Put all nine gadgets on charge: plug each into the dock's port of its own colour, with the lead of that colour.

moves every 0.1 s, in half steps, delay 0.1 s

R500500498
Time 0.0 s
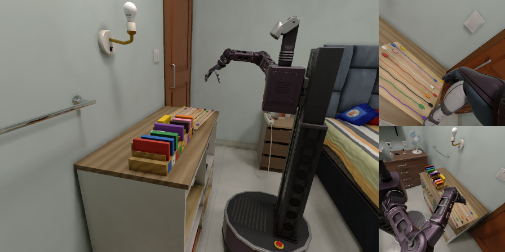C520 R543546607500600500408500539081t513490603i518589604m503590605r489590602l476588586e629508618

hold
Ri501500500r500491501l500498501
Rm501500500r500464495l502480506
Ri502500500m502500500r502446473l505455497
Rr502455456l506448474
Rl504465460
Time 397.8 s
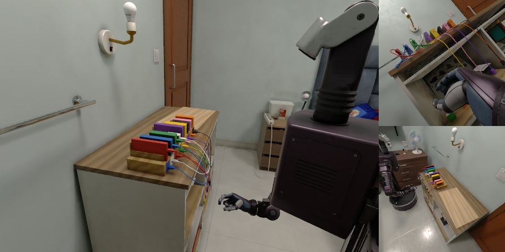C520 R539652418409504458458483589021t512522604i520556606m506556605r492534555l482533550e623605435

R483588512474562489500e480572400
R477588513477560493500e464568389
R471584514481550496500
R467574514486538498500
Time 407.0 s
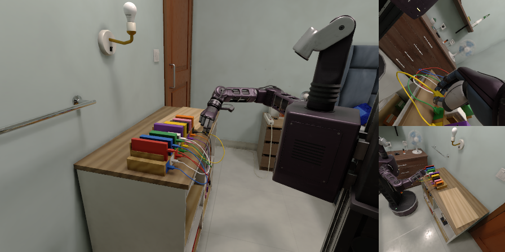C520 R519583455470594487474478406008t513527604i521546606m506548605r491536547l481535542e601549490

R489500505508498501500
R496500500
R500498498502502500500
hold
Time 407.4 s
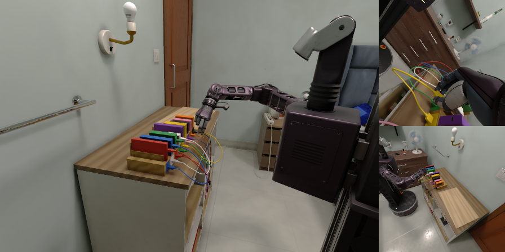C520 R516583458470595493476486404008t513527604i521546606m506548605r491536547l481535542e597547490

R500500496500500500500
hold
hold
hold
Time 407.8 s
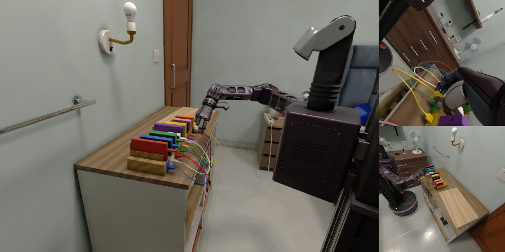C520 R516583457470595494475486404008t513527604i521546606m506548605r491536547l481535542e597547490

hold
hold
R502498496
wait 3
R489504526503504490500
R476510553506510479500
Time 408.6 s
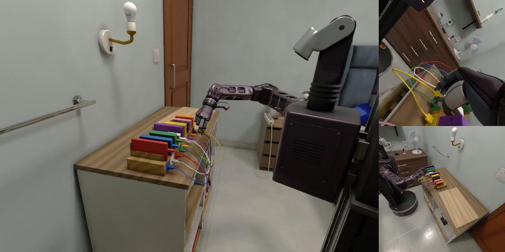C520 R516583457470595494475486404008t513527604i521546606m506548605r491536547l481535542e597547490

R471514560505510477500
R470512554506510481500t504518494i497490496
R468508536505506489500
R470504518503502496500
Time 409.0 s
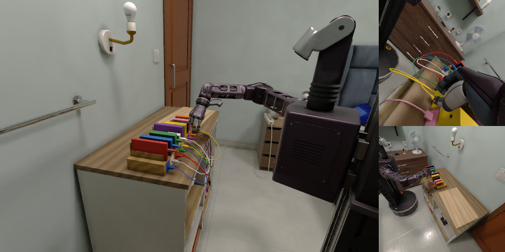C520 R510586469484599498467493406008t513527604i521546606m506548605r491536547l481535542e588546488

R479502507
R488500503e489490495
Re494484497
R498498498
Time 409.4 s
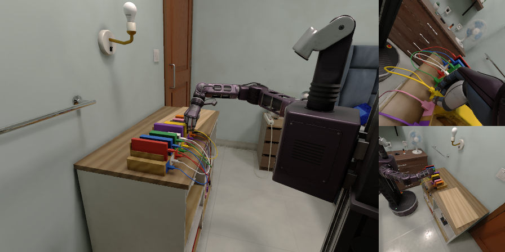C520 R506587472487599499466495406008t514526604i520547606m506547605r491536547l481535542e582545486

hold
hold
hold
R496498498t502518494m499493497
R494498499
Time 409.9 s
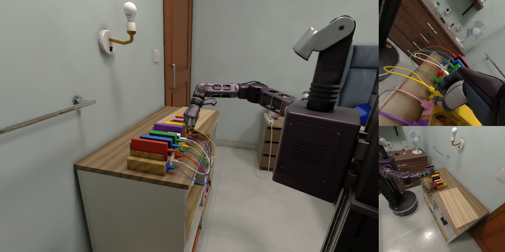C520 R505587473486599500466495406008t514526604i520547606m506547605r491536547l481535542e581544485

R494498499
R496498498
R496500497
hold
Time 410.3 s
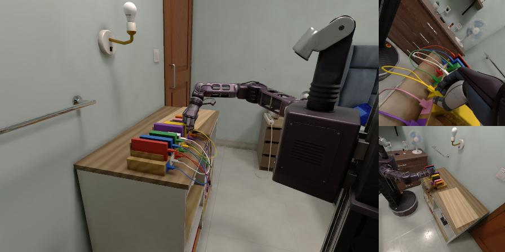C520 R504587473486599500466495406008t514526604i520547606m505547605r491536547l481535542e580544485

R498496496
Rt501518493m499494497
R500496498
R500498502
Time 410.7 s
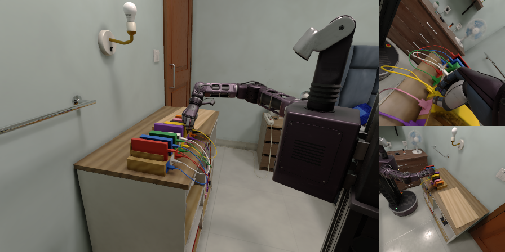C520 R504586473486599500466495406008t514526604i520547606m505547605r491536547l481535542e580544485

hold
R500502500
R500504500
R500504498
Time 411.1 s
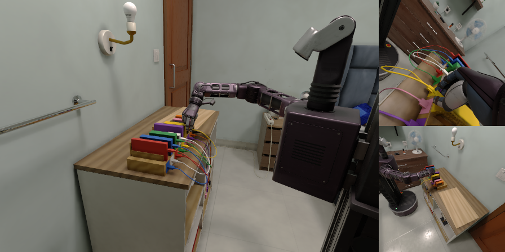C520 R504587473486599500466495406008t513527604i520547606m505548605r491536547l481535542e580544485

R499502494
R499500492t501517494m500493496
R499498492
R499496494
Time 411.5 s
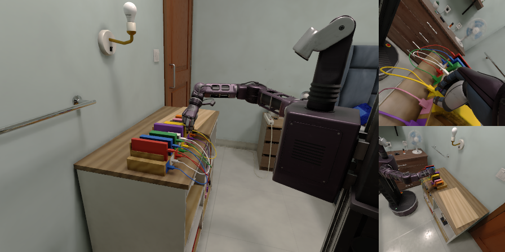C520 R504587473486599500466495406008t513526604i520547606m505547605r491536547l481535542e580544485

R499496494
hold
R501498494
Rt500518494m500495498
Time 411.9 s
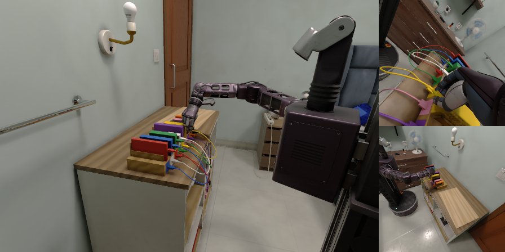C520 R504587472486599500466495406008t513526604i520547606m505547604r491536547l481535542e580544485

hold
hold
R500500500
R500502502
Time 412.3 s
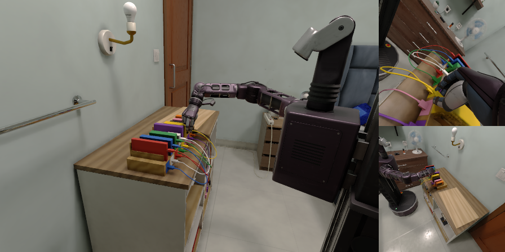C520 R504587472486599500466495406008t513526604i520547606m505547605r491536547l481535542e580544485

R498502504
R495502507
R491500507
R489500505
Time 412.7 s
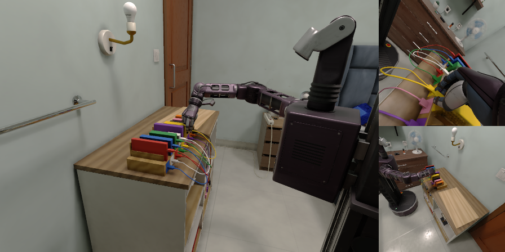C520 R503587473486599500466495406008t513527604i520547606m506548605r491536547l481535542e579544485

R486500504
R488502503e487490495
R490502503e496492497
hold
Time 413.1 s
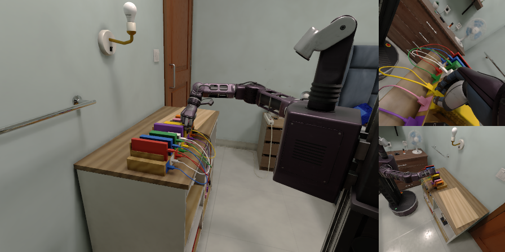C520 R502587474487599499467495406008t513527604i521547606m506548605r491536547l481535542e577544484

hold
R498502500t500513496i498492497m499494498
R504502500t500504499i499497499m500498499
Rt500499500i500501500m500501500
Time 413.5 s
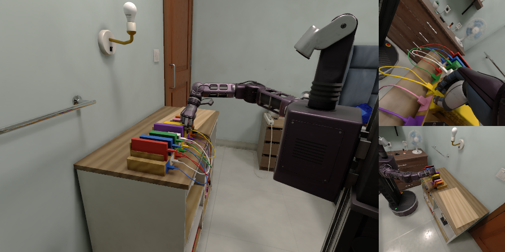C520 R502587474486599500467495406008t513527604i521547606m506549605r491536547l481535542e577543484

R502500500t501497500i500503500m500503500
R502492500t501495500i500505500m500505500
R502480498t500493500i500509499m500507500r500500503l500499503
R503458496503500510500t499498500i499507499r500499503
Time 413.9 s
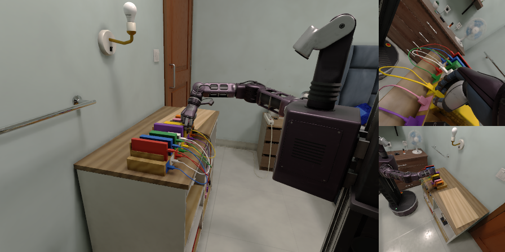C520 R502587474486599500466495406014t513524604i521550606m506552606r491536547l481535542e578543484

R507440495506500519500i499504499m500503499r500498506l501498505
R511432495507500527500m499500500r500500504l500499502
R513434492508500529500m500499500r500500503l501498503
R517458490498502520500r500500502l501499502
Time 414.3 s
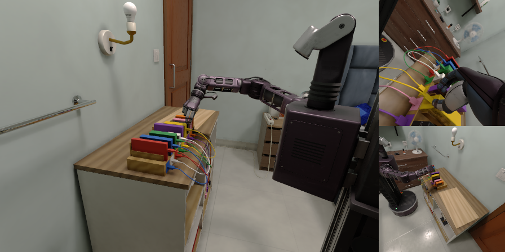C520 R503575474474597503467494406022t513522604i520557605m506557605r491534552l482533547e585538486

R526484485487502510500r500500502l501499502
R545498476470502506500
R568502466458502505500r500500501l500500501
R584500460448504504500
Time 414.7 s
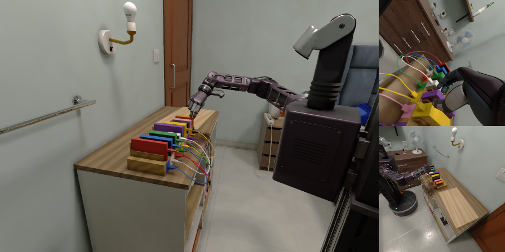C520 R509570471464593495466482408021t513522604i520557605m506556605r491534554l482532549e596540489

R589502455442504503500
R591504453440504503500r500499501
R591504453438504502500
R587510455437504498500
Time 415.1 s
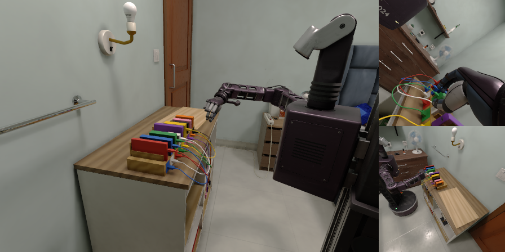C520 R528570461460583460465446423021t513522604i520557605m506556605r491534555l482532550e616550490

R578520458435504496500
R562538462435504492500
R546556468434506490500
R525576477434506488500
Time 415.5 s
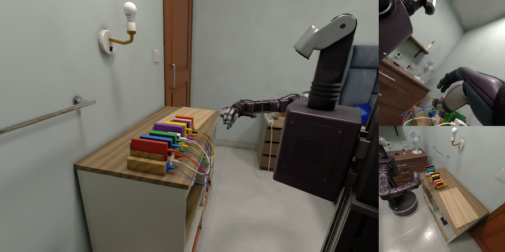C520 R545574451460557428460418458021t513522604i520557605m506556605r491533556l482532550e633558486

R512592482436506484500e482550498
R502606484435508480500
R498610484437510477500
R498610484441510475500
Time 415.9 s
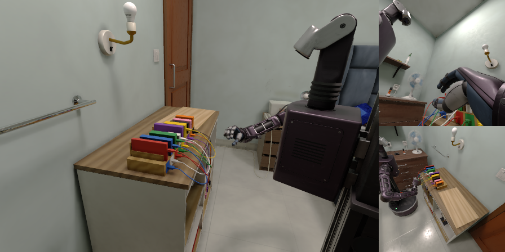C520 R549592446460521411449414503021t513522604i520557605m506556605r491533556l482532550e631569485

R500608484444512471500
R500608482448516466500
R500604482453518463500
R502606486457522461500
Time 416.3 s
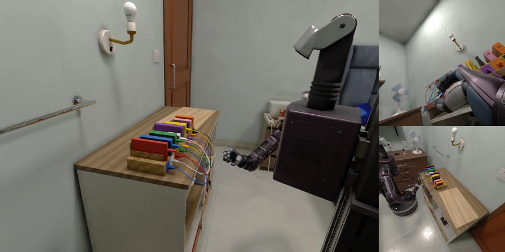C520 R548614443452491413435436542021t513522604i520557605m506556605r491533556l482532550e626587480

R503604490463526458500
R503604492468534455500
R503602494475540457500
R503598496481546458500
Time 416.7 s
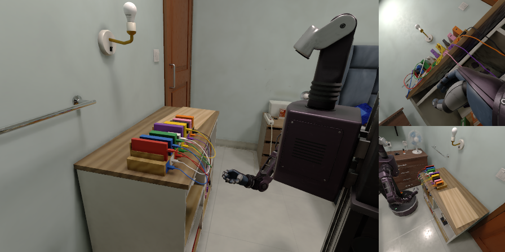C520 R548637442432485428433474569021t513522604i520557605m506556605r491533556l482532550e627598471

R503596496485552460500
R503592496489556463500
R500590496494560466500
R492586497499562472500
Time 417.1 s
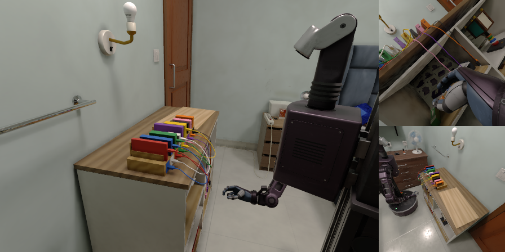C520 R548659442408501460460500592021t513522604i520557605m506556605r491533556l482532550e630609460

R484586498501564478500e480570388
R476582501504556483500e465564379
R474574505503542490500e449548393
R476554505501524494500e447528432
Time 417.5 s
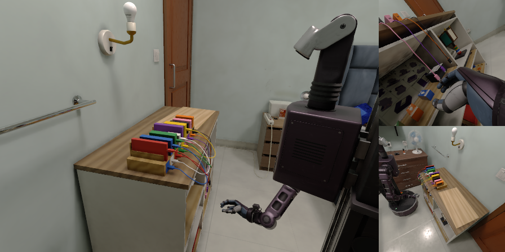C520 R545680443402518506507503600021t513522604i520557605m506556605r491533556l482532550e623625432

R482532502e462514468
R488514503
hold
hold
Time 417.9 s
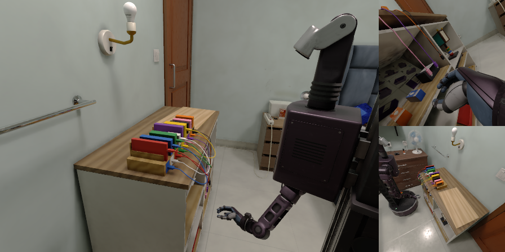C520 R542686444403519513514503599021t513522604i520557605m506556605r491533556l482532550e617627428

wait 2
R498500500
R498500502
hold
R498500500
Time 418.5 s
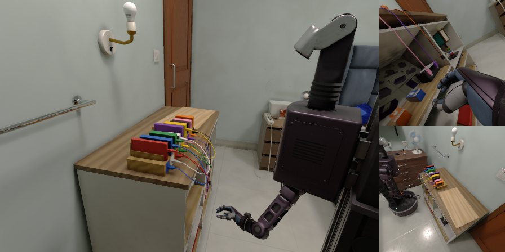C520 R542686444403519513514503599021t513522604i520557605m506556605r491533556l482532550e617627428

hold
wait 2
B506492499
B515480499
B522469498
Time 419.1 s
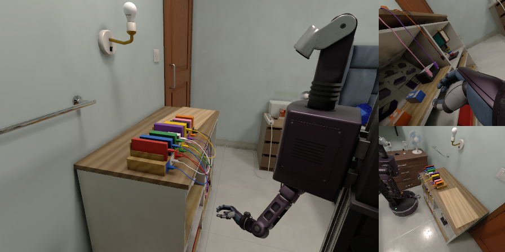C520 R542686447403519513514502599021t513522604i520557605m506556605r491533556l482532550e617627430

B526463498
B524466498
B517476499
hold
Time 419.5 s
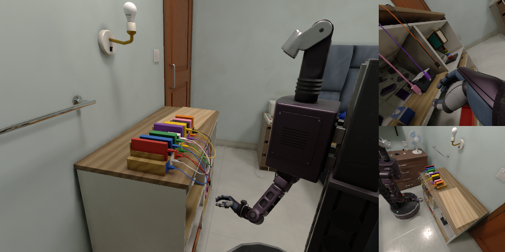C520 R543686466403519513514503599021t513522604i520557605m506556605r491533556l482532550e619627447

hold
hold
hold
hold
